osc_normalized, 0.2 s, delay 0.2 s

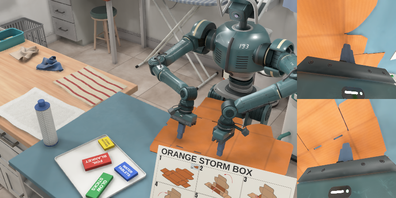R 536 -10 34, 30 0 -95, -1 -100 0, 0. L 528 194 36, 20 -1 -98, 98 0 20, 0. Base. Camera 1574 720 1086, -63 -55 -55, -64 77 -4

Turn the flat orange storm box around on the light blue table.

[0.188, 0.151, -0.015, 0.004, -0.026, 0.012, 0.99, -0.224, 0.101, -0.009, 0.000, 0.000, 0.000, 1.00, 0.000, 0.000, 0.000]
